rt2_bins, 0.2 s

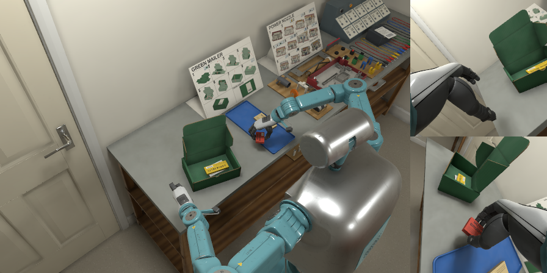R 483 -171 91, -1 -1 -100, 76 66 -1, 35, tips 16 23 124, 21 73 125, 4 73 125. L 443 342 182, 34 -23 -91, -92 14 -37, 85, tips 15 3 124, 21 -96 125, 4 -97 125. Base. Camera -95 739 1336, 47 -44 -76, -69 -73 0

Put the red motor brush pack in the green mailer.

0 110 158 135 127 128 82 201 128 128 128 128 128 128 128 128 128 128 128 128 128 128 128 30 128 128 128 128 128 128 128 128 128 128 128 128
